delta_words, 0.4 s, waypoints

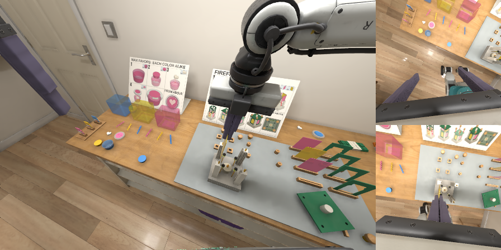R 119 286 241, 3 100 7, 94 -1 -34, 1. L -300 140 169, 0 100 0, 98 0 22, 128. Base. Camera 543, 0 72 70, 100 0 0

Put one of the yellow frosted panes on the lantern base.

R down 8 tipleft 1 close 1 L right 1 B500500500
